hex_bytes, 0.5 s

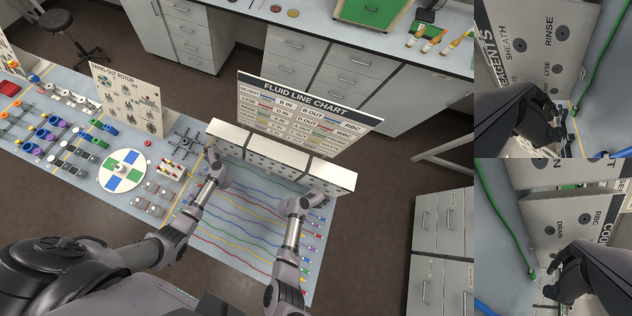R 400 871 110, 72 62 -31, 52 -20 83, 9, tips 15 29 125, 22 63 126, 5 43 74, -11 40 67, -27 38 60. L -159 870 361, -70 62 34, -28 20 -94, 9, tips 15 -29 124, 22 -63 125, 5 -43 74, -11 -40 66, -27 -37 60. Base. Camera 925, 0 93 36, 100 0 0

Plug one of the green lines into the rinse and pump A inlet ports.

92C86A90381882181DE7B8008008008008008008008008008008008008008008009747638CC7C38047BDE96800800800800800800800800800800800800800800800800800800
